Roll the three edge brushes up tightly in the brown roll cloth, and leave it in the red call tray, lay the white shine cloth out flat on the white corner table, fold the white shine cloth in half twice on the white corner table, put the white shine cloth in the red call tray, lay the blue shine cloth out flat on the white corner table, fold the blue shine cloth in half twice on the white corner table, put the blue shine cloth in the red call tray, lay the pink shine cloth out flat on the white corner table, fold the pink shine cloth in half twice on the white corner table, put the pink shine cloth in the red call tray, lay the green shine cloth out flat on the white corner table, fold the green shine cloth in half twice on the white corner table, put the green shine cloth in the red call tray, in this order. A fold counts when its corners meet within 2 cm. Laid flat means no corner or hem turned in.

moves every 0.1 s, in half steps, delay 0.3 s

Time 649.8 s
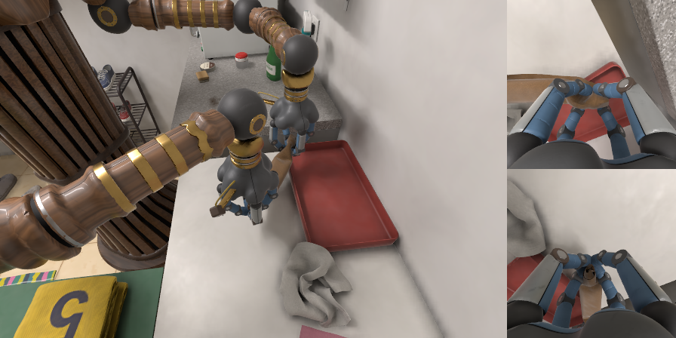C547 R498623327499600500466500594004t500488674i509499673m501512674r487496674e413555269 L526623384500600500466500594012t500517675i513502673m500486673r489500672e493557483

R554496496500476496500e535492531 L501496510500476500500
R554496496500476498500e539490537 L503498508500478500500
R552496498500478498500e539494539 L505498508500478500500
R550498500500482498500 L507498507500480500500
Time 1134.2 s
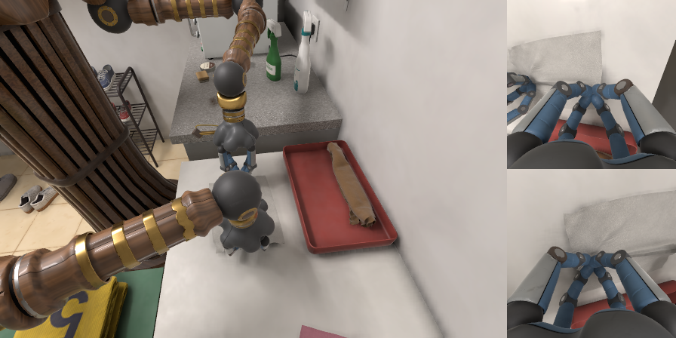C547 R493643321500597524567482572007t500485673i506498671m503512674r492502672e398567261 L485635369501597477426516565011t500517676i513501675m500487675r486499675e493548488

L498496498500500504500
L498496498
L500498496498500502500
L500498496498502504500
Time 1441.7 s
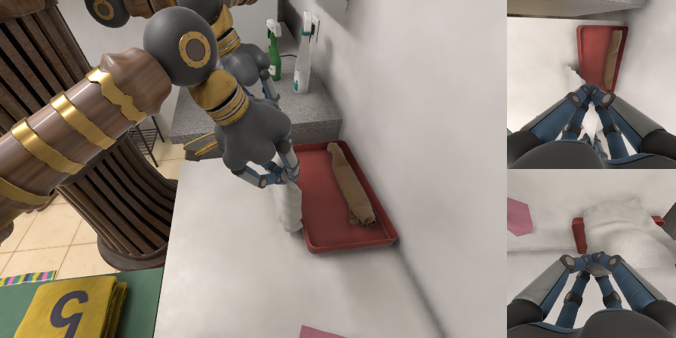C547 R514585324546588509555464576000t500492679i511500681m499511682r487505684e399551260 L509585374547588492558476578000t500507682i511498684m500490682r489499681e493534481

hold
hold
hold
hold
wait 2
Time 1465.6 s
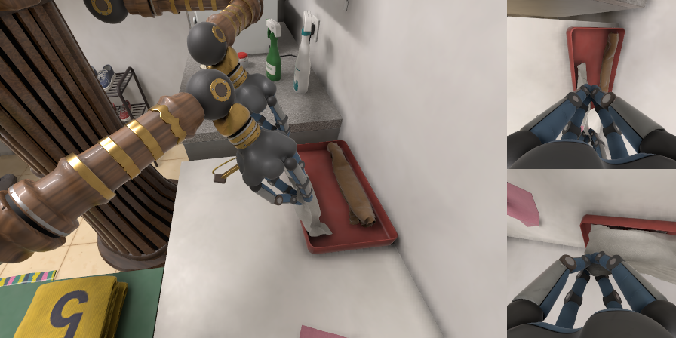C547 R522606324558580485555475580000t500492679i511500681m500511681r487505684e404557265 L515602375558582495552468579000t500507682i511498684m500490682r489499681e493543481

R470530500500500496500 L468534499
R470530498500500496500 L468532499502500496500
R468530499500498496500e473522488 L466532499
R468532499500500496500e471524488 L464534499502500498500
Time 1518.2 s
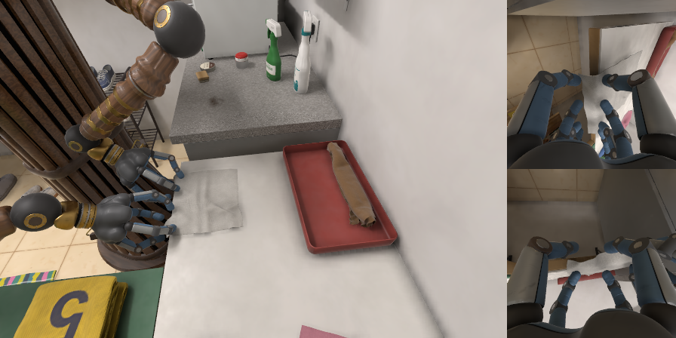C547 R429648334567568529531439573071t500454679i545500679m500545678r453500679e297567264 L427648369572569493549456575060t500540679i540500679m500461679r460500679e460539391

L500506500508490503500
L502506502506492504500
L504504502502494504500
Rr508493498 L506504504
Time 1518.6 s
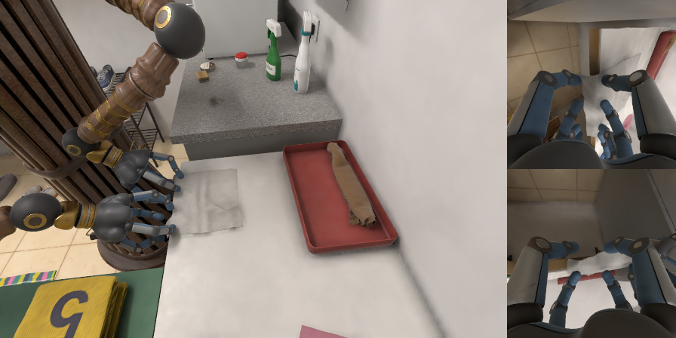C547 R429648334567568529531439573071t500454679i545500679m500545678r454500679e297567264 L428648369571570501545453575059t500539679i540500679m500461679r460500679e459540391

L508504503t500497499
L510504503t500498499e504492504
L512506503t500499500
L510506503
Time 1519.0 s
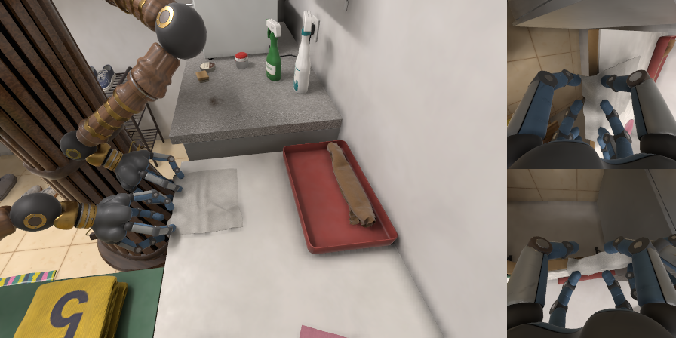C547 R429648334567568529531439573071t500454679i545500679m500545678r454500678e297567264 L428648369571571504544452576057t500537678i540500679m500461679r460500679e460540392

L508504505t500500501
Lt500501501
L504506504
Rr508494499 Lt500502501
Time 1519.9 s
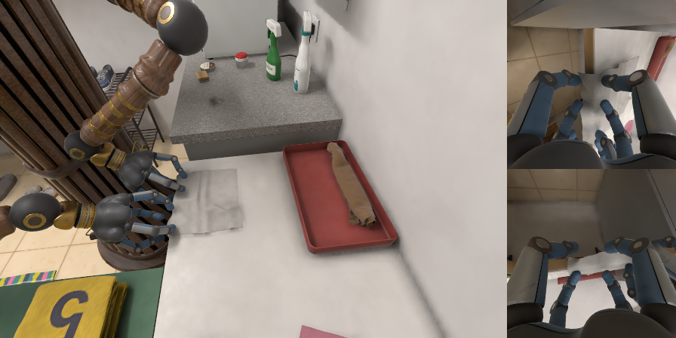C547 R429648334567568529531439573071t500454679i545500679m500545678r455500679e297567264 L431649369571571504544452576060t500540679i540500679m500461679r460501679e461539393

Rr507494498 L500500504
L498496504
L494492504
L490492503498502500500
L486496501
Rr506494498 L486498501498502500500
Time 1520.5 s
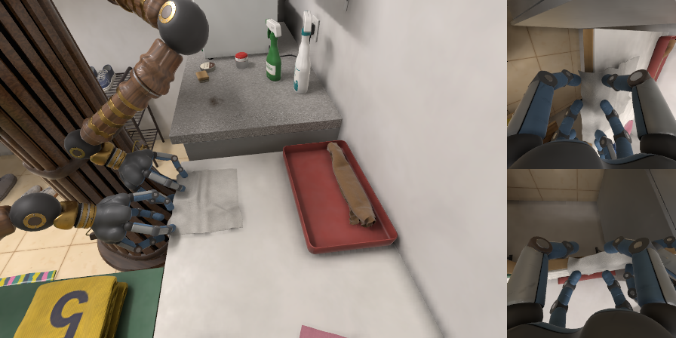C547 R429648334567568529531439573071t500454679i545500679m500545678r455500679e297567264 L430648369570571504544452576060t500540679i540500679m500461679r460500679e462538393

L488498501t500505500i505500500m500494500r495500500
L490498501500502500500i506500500r494500500
L492500501
Rr506494498 L494502500t500502500
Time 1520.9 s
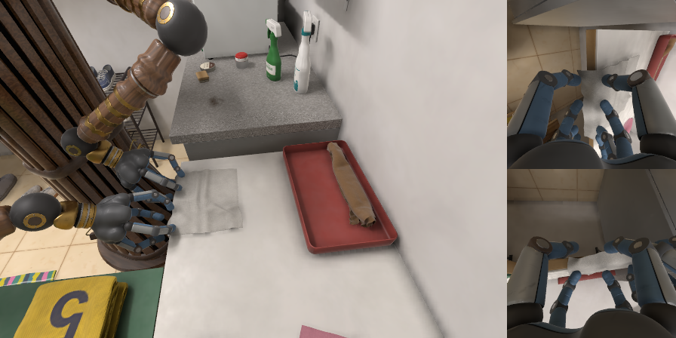C547 R429648334567568529531439573071t500454679i545500679m500545678r455500679e297567264 L428647369570571502545453576062t500541679i541500679m500460679r460500679e461539392

L496502500m500499500
L496500500
L498500500
hold
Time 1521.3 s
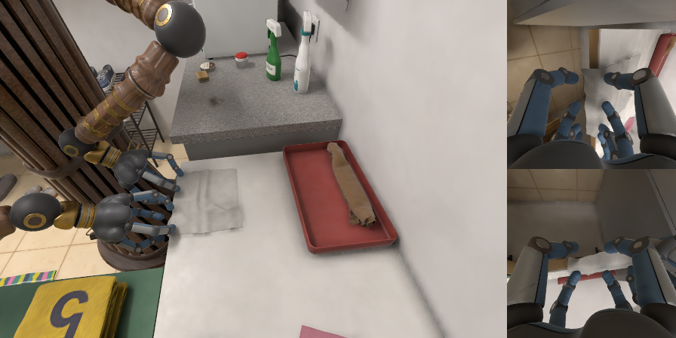C547 R429648334567568529531439573071t500454679i545500679m500545678r454500679e297567264 L427648369570571502546453575071t500546679i546500679m500455679r455500679e460539392

L500502502
Rr506494499 L498504502
L498506502
L500508502
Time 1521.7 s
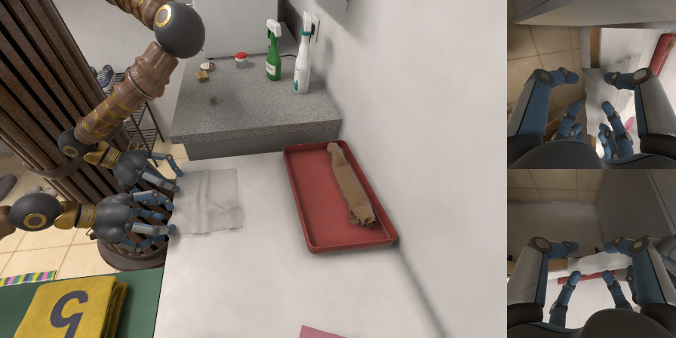C547 R429648334567568529531439573071t500454679i545500679m500545678r454500679e297567264 L426648368570571502546453575072t500546679i546500679m500455679r454500679e459540391

L500506502
L498506502
hold
hold
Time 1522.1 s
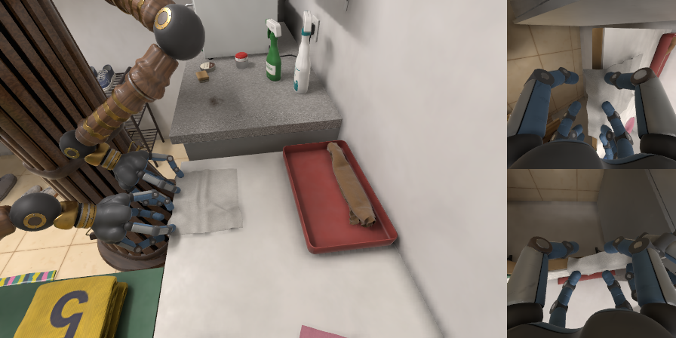C547 R429648334567568529531439573071t500454679i545500679m500545678r454500679e297566264 L426649368570571502546453575072t500546679i546500679m500455679r454500679e459541391

L500504504t500498499
R502504502 L502504504
R504504502 L506504504t500497499
R508506503r505495499 L510504503
R510506505 L512504505
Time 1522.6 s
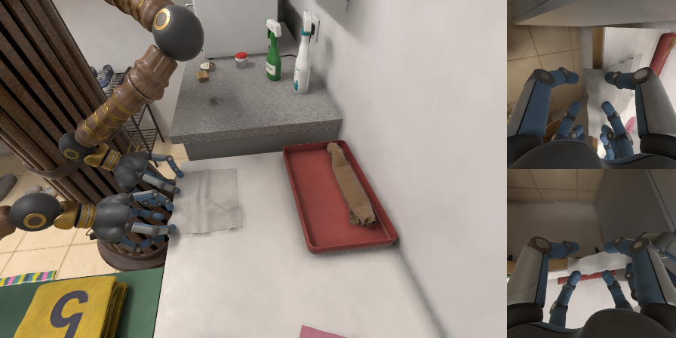C547 R429648334567568529531439573071t500454679i545500679m500545678r454500679e297567264 L426649368571571502545452575073t500547679i546500679m500455679r454500679e459541391

R512506505r502495500 L512504505t500498500e506490504
R512506505 L512504503e506490504
R508506503r500495501 L510504503t500498501
Rr499496501
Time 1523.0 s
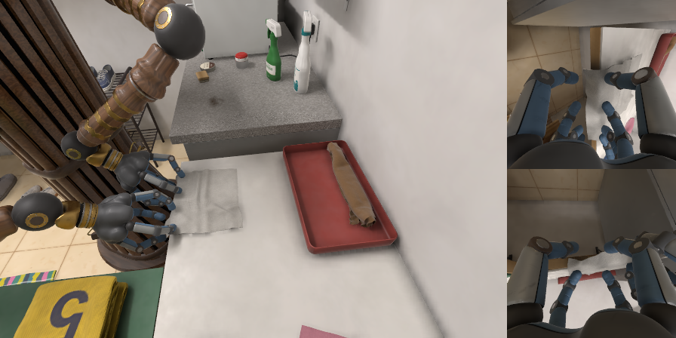C547 R431648334567568529531439573071t500454679i545500679m500545678r458499677e299568264 L428649369571571502545452575072t500546678i546500679m500455679r454500679e460540392

R502506502r497496502
hold
Rr496495502
Rr496495502 Lt500499500
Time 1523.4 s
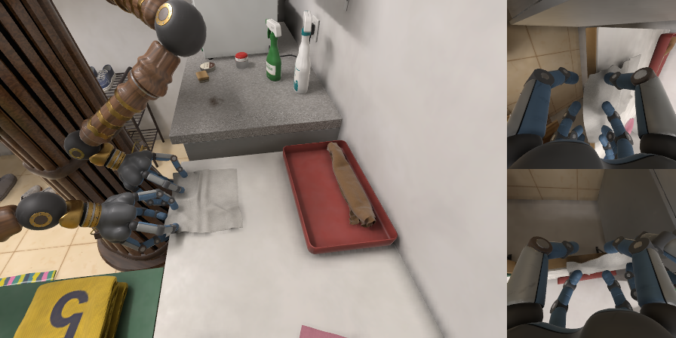C547 R432648334567568529531439573071t500454679i545500679m500545678r459500677e300568264 L430649369571570502545452575071t500545679i546500679m500455679r454500679e460539392

Rr495495502
Rr495495502
Rr496495502
hold
Rr497495502
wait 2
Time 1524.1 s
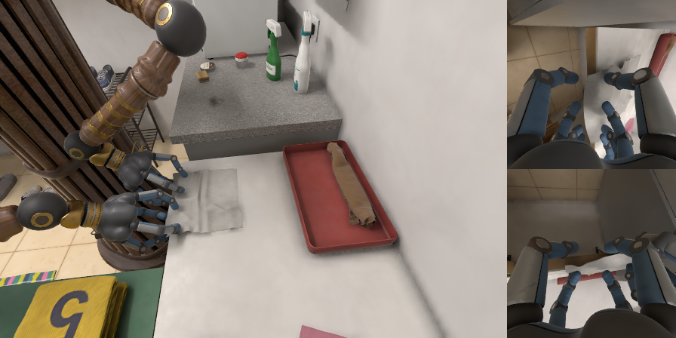C547 R433648335567568529531439573071t500454679i545500679m500545678r452500680e301568264 L430649369571570502545452575071t500545679i546500679m500455679r454500679e460539392

Rr500495500
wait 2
R498504500r501495500
R494504500 L498506502
R490504501r502495499 L494506502t500500501
R486502499r503494499 L492506503t500499500
R486502499r505494498 L492504503
R490502501r506494498 L492504505
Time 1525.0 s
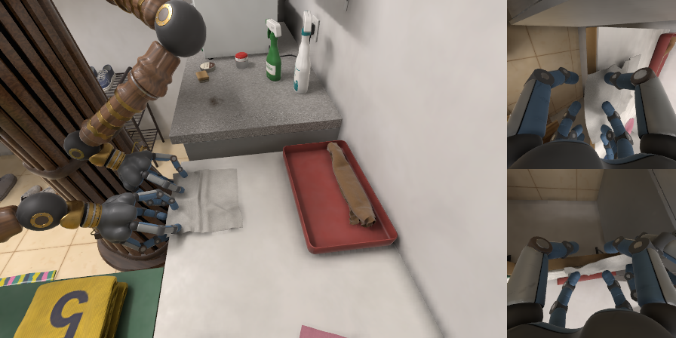C547 R432648335567568529531439573071t500454679i545500679m500545678r450501680e300568264 L429649368571570502545452575073t500547679i546500679m500455679r454500679e460539392

R494498502r507495498 L496500504t500496499
R498492502 L498494504t500495499
R500492502r507496498 L504494504
R498494502r504498499 L508496503
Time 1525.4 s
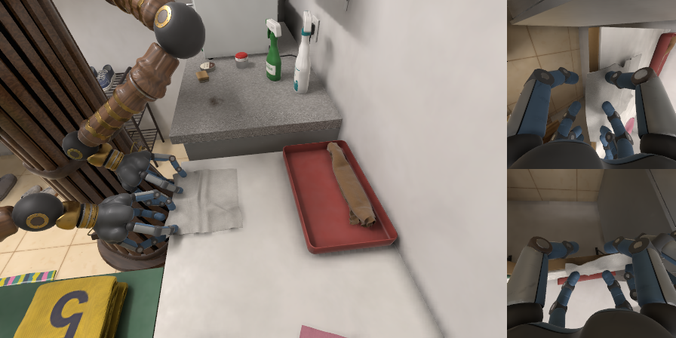C547 R430648334567569529531439573071t500454679i545500679m500545678r452499679e298567264 L428649369571571502546452575074t500548680i546500679m500455679r454500679e460540392

Rr503500499 L512498503t500501500
Rr500502500 L514498503498500500500t500502500
Rr497504501 L512500503
L508500503t500499500i498500500m500501500r501500500
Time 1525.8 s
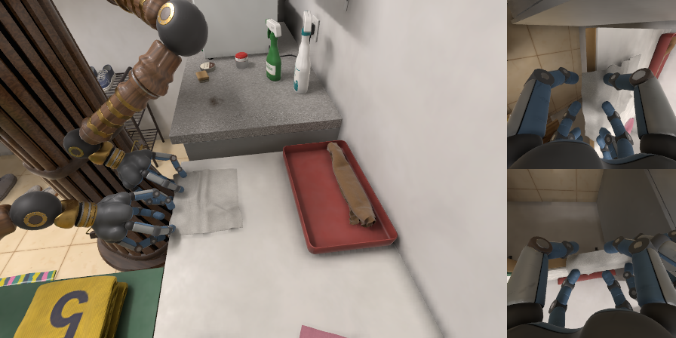C547 R430647334566569529532439573071t500454679i545500679m500545678r458495678e299566263 L430649369570571502546453575070t500544679i546500679m500455679r454500679e461538393

Rr497503501 L504498504t500497499i495500499m500504499r504500499
L498496506500498500500t500492498i488500497m500511497r511500497
L496496506t500486495i480500492m500520493r520500493
L496496506t500481492i473500488m500527488r527500488
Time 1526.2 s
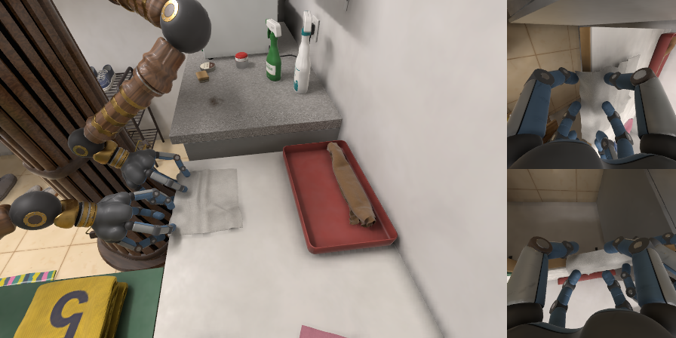C547 R430647334566569529532439573071t500454679i545500679m500545678r455499679e299566263 L432648369570571501546454576069t500544679i544500679m500456679r455500679e463538395

L497496508t500484494i478500490m500522490r523500490
R500498502 L494496506t500489496i479501490m499515494r515499494
L498498506502498500500t500497501i493502499m499503501r504499501
L499498508t500502503i503502504m499496505r497499504
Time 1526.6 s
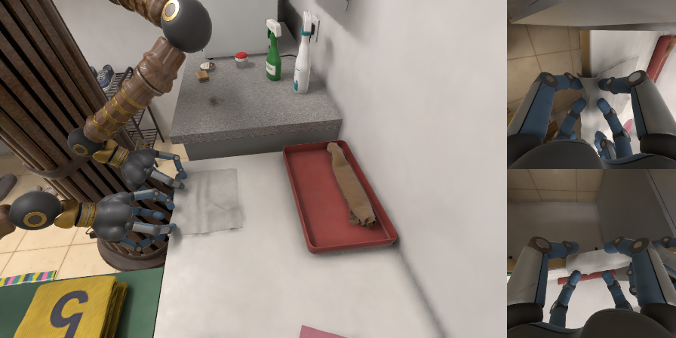C547 R430647334566569529532439573071t500454679i545500679m500545678r455500679e299566263 L432648370570571502545454576026t500525672i523498671m501480669r479501669e463538395

L499498508t500505505i509502507m500492507r493499506
L499498508t500506504i511501507m500489506r490500506
L499498508t500504503i507501505m500493504r493500505
L498498506t500500501i502501502m500498502r498500502
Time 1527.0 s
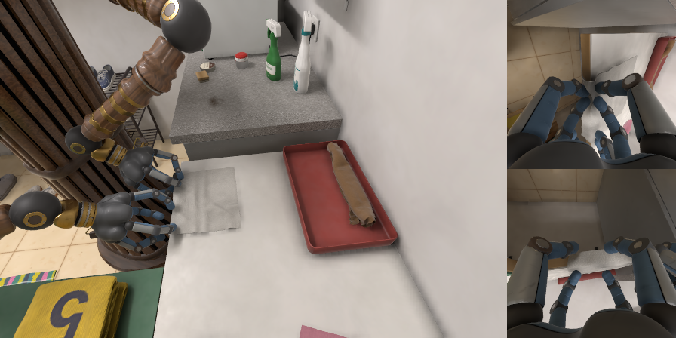C547 R430647334566569529532439573071t500454679i545500679m500545678r455500679e299566263 L431647371570571503545453576024t500524674i519499671m500481672r481500672e463538395

L496496506502498500500t500498500i498501500m500502500r502500500
R498500502498502500500 L494496506t500496499i496501498m500505498r504500498
R498500504496502500500 L494496506t500496499i494501498m500506498r505500498e498496496
R500500504496504498500e497514508 L496496506t500496499i494500498m500506498r506500498e498494496
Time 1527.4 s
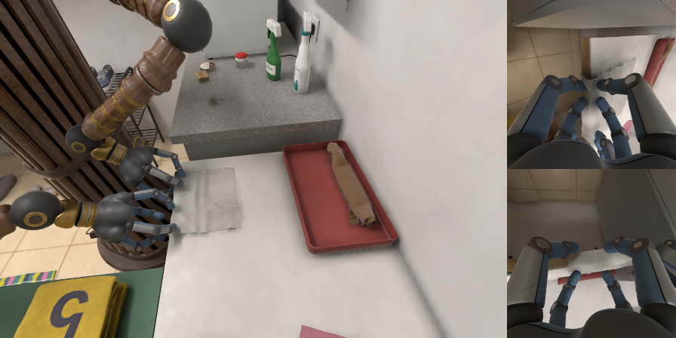C547 R430647334566569529532439573071t500454679i545500679m500545678r455500679e299566263 L431646372570571504544453576032t500527676i525499676m500475676r475500676e463538395

R500500504496506498500e499514508 L496496506t500496499i494500498m500505498r506500498
R500502504494506500500 L496496506t500496499i495500498m500505498r506500498
R500502504492506501500e503518510 L496496506502498500500t500496498i495500498m500505498r505500498
R500502504492508501500e505518508 L496496506t500498500i498500500m500502500r502500500
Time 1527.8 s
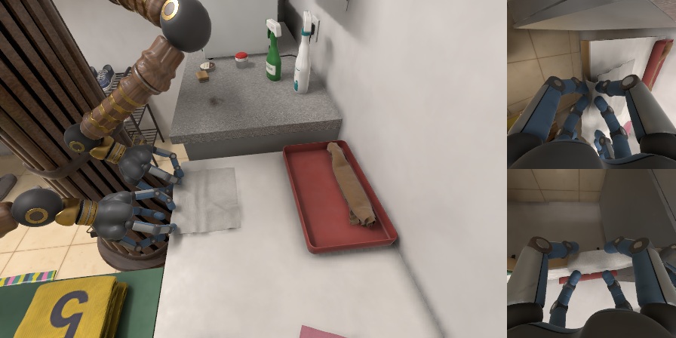C547 R430647334567569525534441573071t500454679i545500679m500545678r455500679e298569265 L430646373570571504544452576021t500522675i518500673m500481673r481500674e463537394

R502502504494508500500e506516506 L494496506
R502500502494506500500e508512503 L494496506m500500501
R502500504496504500500e510506499 L496496506t500499500i499500500m500502500r501500500
R502500504496502498500e513500493 L497496508t500498500r502500500
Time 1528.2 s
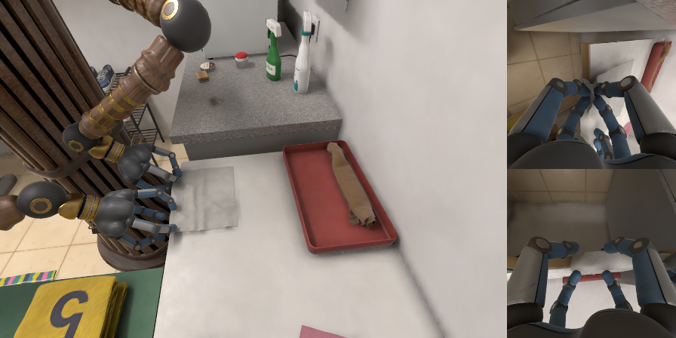C547 R431648334568571518538445574071t500454679i545500679m500545678r455500679e298573267 L429645374570571505544452576015t500519675i515500673m500485673r485500673e463537394

R504500504e517496489 L497496508500498500500i498500500
R504500504e521492486 L496496506m500502500r502500500
R506500504e525490484 L494496506t500498500i498500500
R510500503e527490484 L494498506502500500500m500503499r503500499
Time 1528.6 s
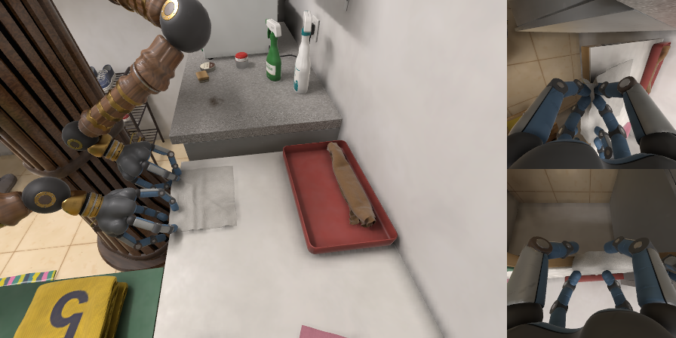C547 R432648334569571515539447575071t500454679i545500679m500545678r455500679e301573266 L429645375570571506543452576012t500517675i514500673m500486673r485500673e463537394

R512498503e529490484 L496498504t500498499i497500499
R510498503e529490484 Lt500498499m500503499r503499499
R510498503e523494488 Lr503499499
R510498503500502500500e518500495 Lm499503499
